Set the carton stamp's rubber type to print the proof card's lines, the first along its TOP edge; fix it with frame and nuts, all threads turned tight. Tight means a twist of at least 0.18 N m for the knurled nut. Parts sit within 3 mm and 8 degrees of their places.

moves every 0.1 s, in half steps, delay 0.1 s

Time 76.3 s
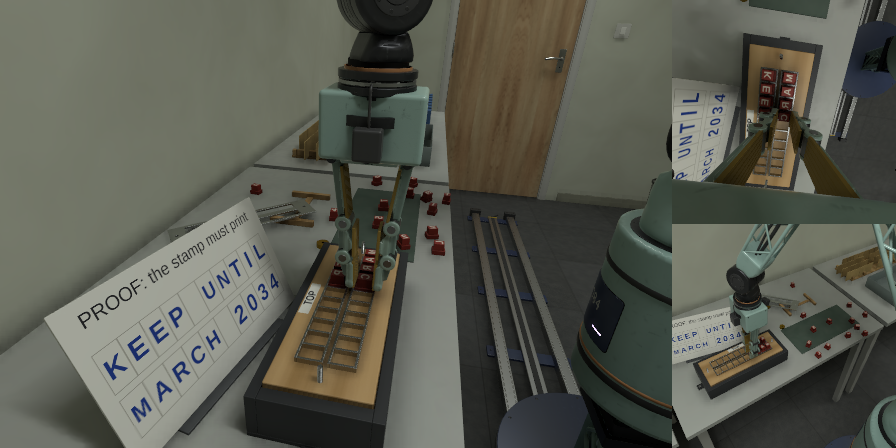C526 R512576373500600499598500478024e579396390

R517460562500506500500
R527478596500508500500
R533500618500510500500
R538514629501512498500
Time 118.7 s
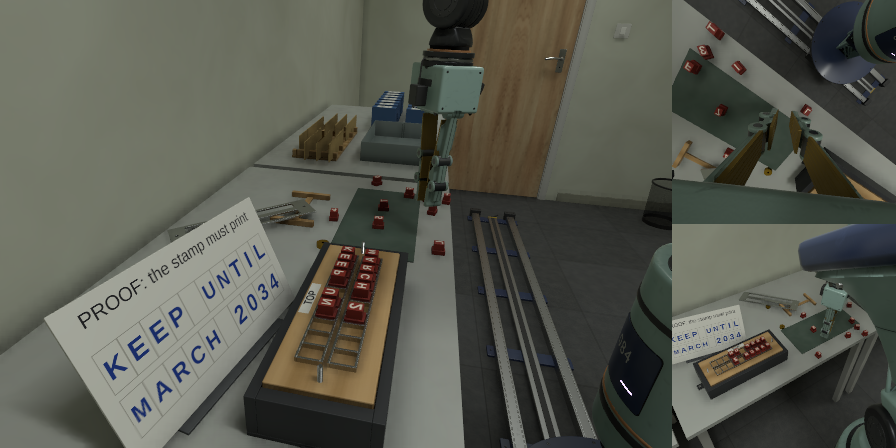C526 R550577450498600497524497403024e597389417

R556514621506540496500
R558514621506540496500
R554514615506538496500
R550512609507536494500
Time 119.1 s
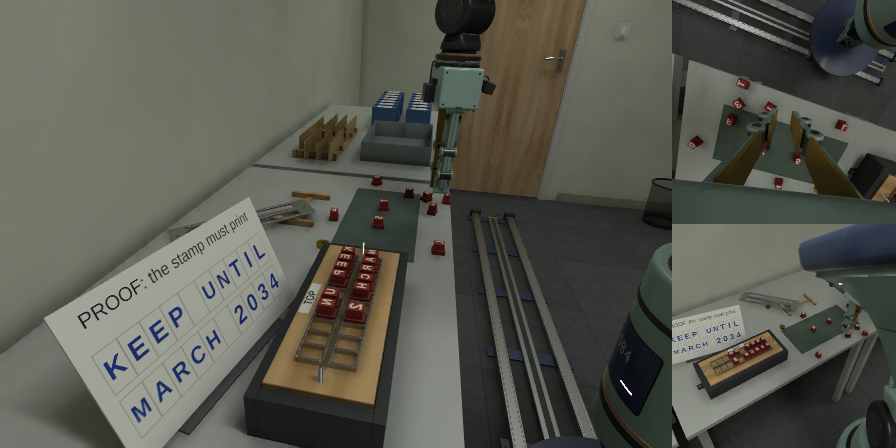C526 R562580475498600497494497400027e602393433

R543514594507532494500
R533518575508526497500
R522524549508516497500
R509526521505506498500
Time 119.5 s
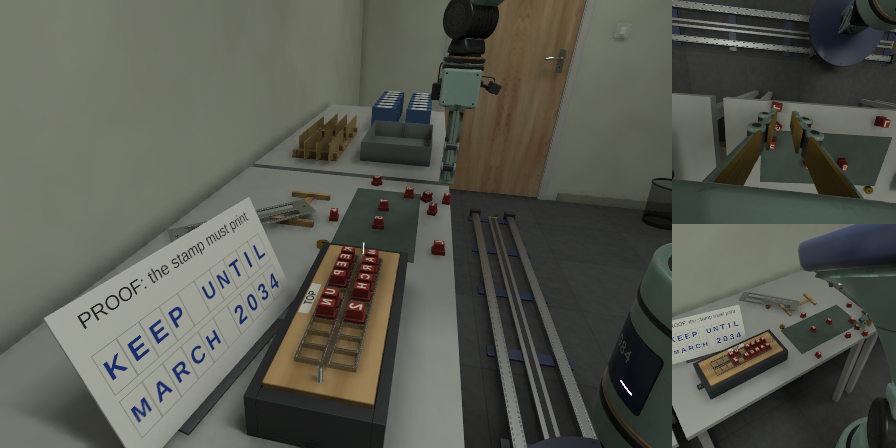C526 R571583495499600497470497405027e605398445

R501522503
R500514500
R500506500
hold
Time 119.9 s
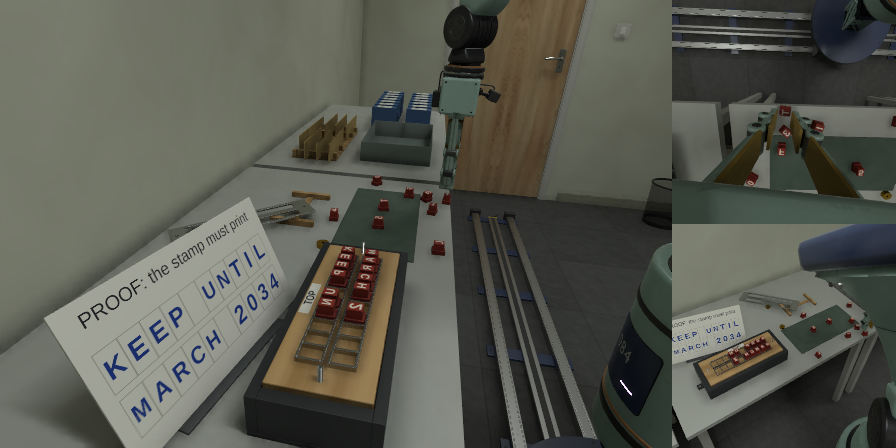C526 R572587498499600499468499405027e604400449

hold
R500502500
R501516498
R502528494
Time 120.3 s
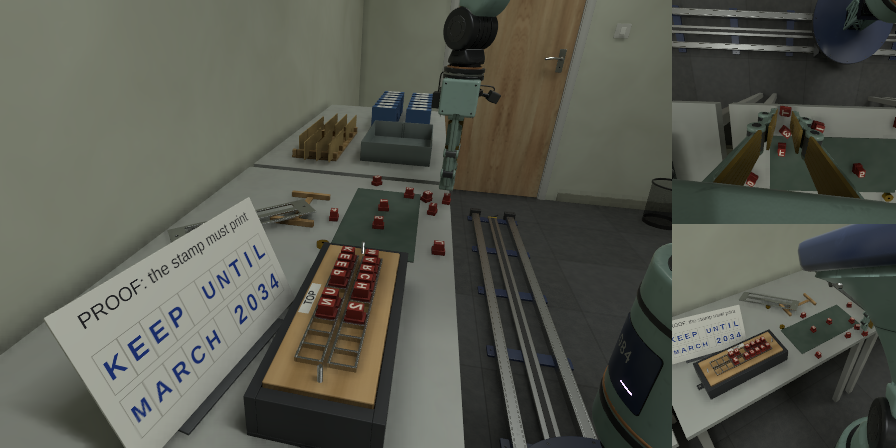C526 R572587498500600500468499405027e604400449

R501532496
R501526498
R500514500
R501504498
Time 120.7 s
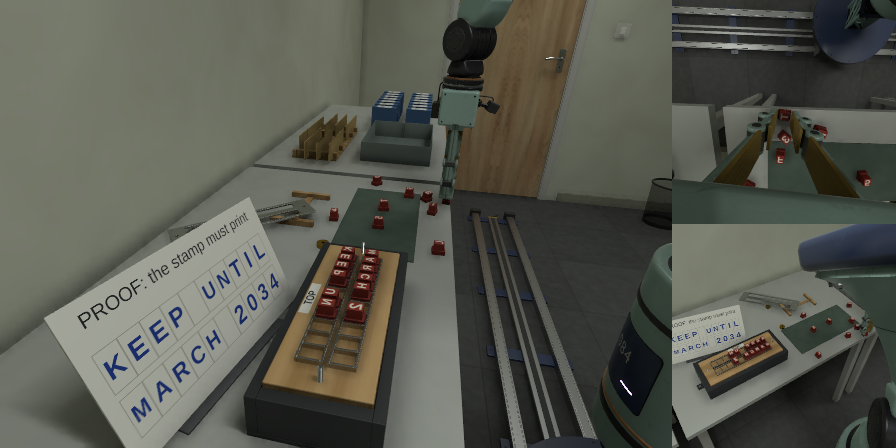C526 R573593497500600500468499405027e601403453

hold
R500500500500500500485
hold
hold
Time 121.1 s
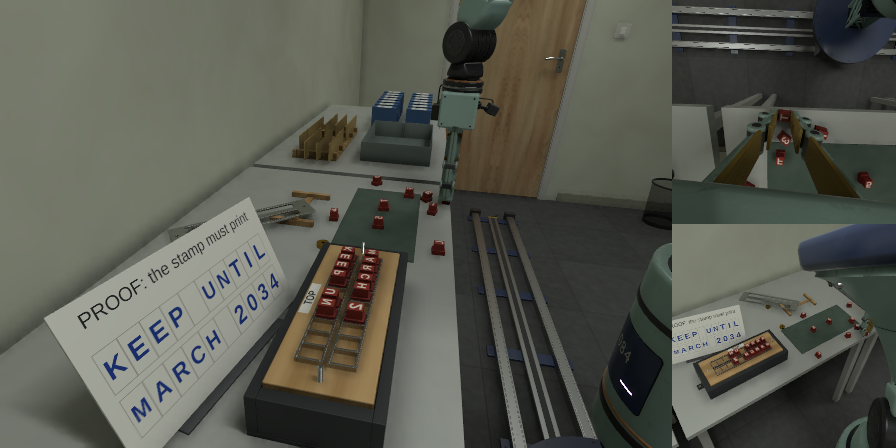C526 R573594497500600500468500405026e601404453

hold
hold
hold
R500484500500500500490
R497468497
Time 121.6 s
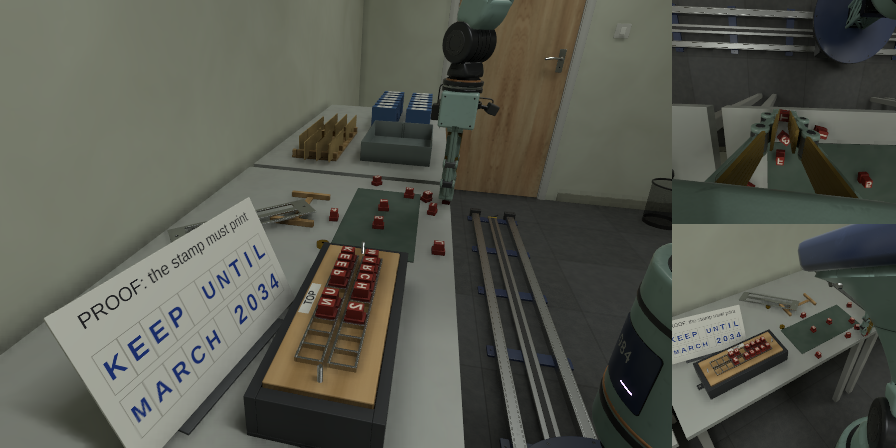C526 R573594497500600500468500405018e601403453

R487450473500492500500
R473444449501482498500
R457454417501472498500
R443472394498464499500
